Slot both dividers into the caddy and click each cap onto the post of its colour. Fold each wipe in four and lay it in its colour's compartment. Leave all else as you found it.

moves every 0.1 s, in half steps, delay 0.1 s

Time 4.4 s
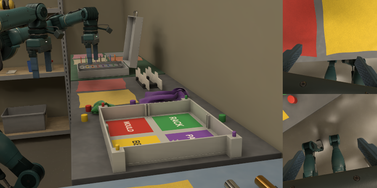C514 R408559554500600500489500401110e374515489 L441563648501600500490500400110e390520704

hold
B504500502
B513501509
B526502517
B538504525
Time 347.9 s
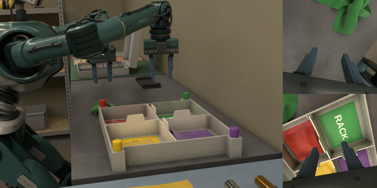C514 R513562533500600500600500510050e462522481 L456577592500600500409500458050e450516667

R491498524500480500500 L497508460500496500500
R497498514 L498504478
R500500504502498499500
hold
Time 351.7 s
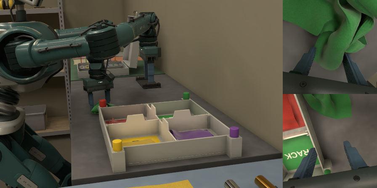C514 R504571563500600500482500598056e471526497 L454601580501600500413501451052e456528653

hold
L498508501501502502494
hold
hold
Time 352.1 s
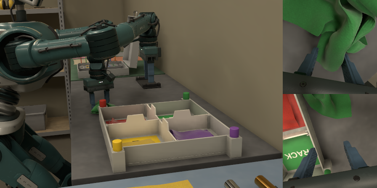C514 R504571563500600500482500598056e471526497 L454601580501600500413501452046e456528653

L497508499499500503500
L497508499499500503493
hold
hold
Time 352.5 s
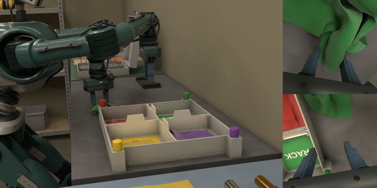C514 R504571563500600500482500598056e471526497 L454601580501600500413501451039e456528653

hold
L497508499499500503494
hold
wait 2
L497508499499500503493
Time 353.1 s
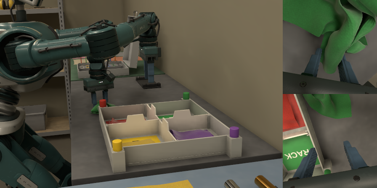C514 R504571563500600500482500598056e471526497 L454601580501600500413501451034e456528653

hold
hold
hold
L497508502501500502494
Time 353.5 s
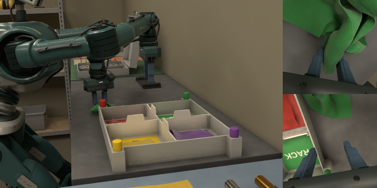C514 R504571563500600500482500598056e471526497 L454601580501600500413501451027e456528653

hold
hold
hold
L498508501499502503494
hold
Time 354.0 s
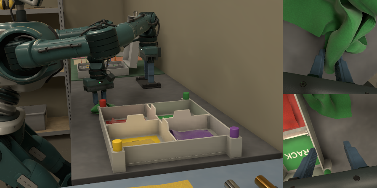C514 R504571563500600500482500598056e471526497 L454601580501600500413501451017e456528653

hold
hold
L497508499501500502494
hold
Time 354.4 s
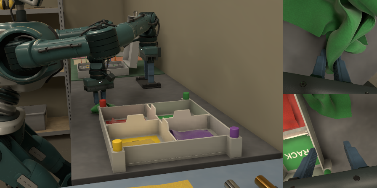C514 R504571563500600500482500598056e471526497 L454601580501600500412501452009e456528653

hold
hold
L498508501501500502495
hold
hold
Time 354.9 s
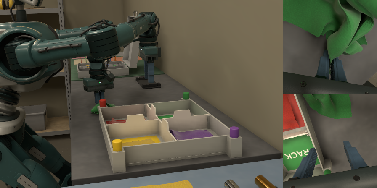C514 R504571563500600500482500598056e471526497 L454601579500600500412500452002e456528653

hold
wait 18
L498508501500500500500
hold
hold
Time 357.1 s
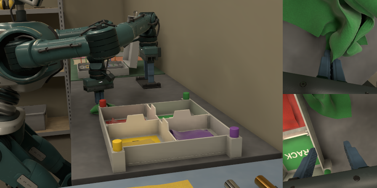C514 R504571563500600500482500598056e471526497 L454601579501600500412501452002e456528653

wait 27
R498504501 L499498505
R495508503 L500488512
R490514506 L500476519
R486518508 L497470525
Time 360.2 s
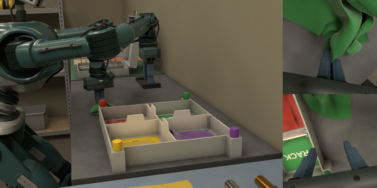C514 R503572564500600500482500598056e471527497 L454598582500600500412500452002e455527655

R487518510 L496476533e490480534
R487518510 L497486542e488484538
R486518511 L496492547e486490546
R485520509 L496494547e484496547
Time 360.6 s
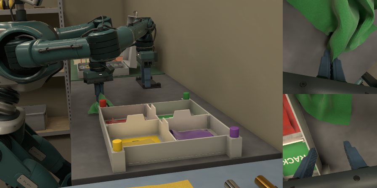C514 R500576566500600500482500598056e472528497 L453594590500600500412500452002e453523664

R486518508 L497494546e482496548
R489518509 L496494544e481496546
R491514508 L497496537e483496538
R491510505 L498498524e488496523
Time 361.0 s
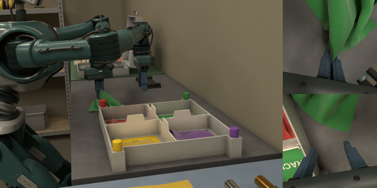C514 R497580568500600500482500598056e472530497 L452593600501600500412501452002e449523674

R497506502 L498498513
hold
hold
hold
R496506505500508500500
